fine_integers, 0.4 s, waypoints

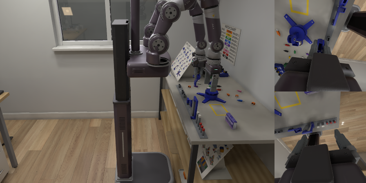R 344 -230 257, 0 0 -100, 0 -100 0, 94. L 372 88 189, -1 -1 -100, -100 0 1, 21. Base. Camera -69 -1304 725, 1 91 -42, 100 -2 -1
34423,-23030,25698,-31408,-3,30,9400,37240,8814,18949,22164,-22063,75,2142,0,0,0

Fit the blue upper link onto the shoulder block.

34407,-23046,25709,-31412,-2,17,9400,47504,8345,23801,22040,-21968,503,46,2,-1,-1
